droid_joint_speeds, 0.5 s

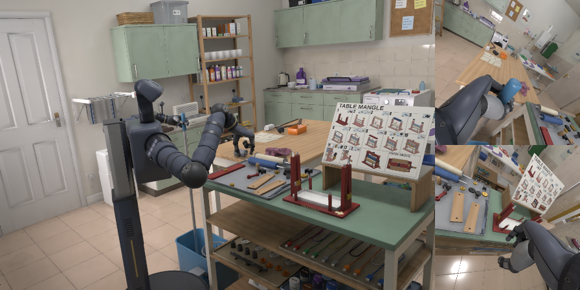R joints 55 79 -16 128 83 -98 41, 410 -346 264, 0 0 -100, 100 0 0, 25, tips 15 19 124, 15 74 126, 6 44 74, -10 40 66, -21 39 60. L joints 93 131 -89 110 142 -36 19, 353 548 246, 61 -69 -39, -75 -67 1, 0, tips 16 -41 123, 24 -51 124, 6 -51 124, -10 -43 56, -22 -42 51. Torso joints 662. Base. Camera -105 -1706 701, 27 93 -26, 95 -30 -8

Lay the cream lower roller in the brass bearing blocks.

[0.00, 0.00, 0.00, 0.00, 0.00, 0.00, 0.00, 0.75, 0.000, 0.000, 0.000, 0.000, 0.000, 0.000, 0.000, 0.000, 0.000, 0.000, 0.000, 0.000, 0.000, 0.000, 0.000, 0.01, 0.00, 0.00, -0.02, 0.01, -0.02, -0.01, 0.99, -0.001, 0.016, 0.004, 0.001, -0.009, 0.002, 0.000, -0.006, 0.000, 0.000, 0.000, 0.000, 0.000, 0.000, 0.000, 0.000, 0.000, 0.000, 0.000]
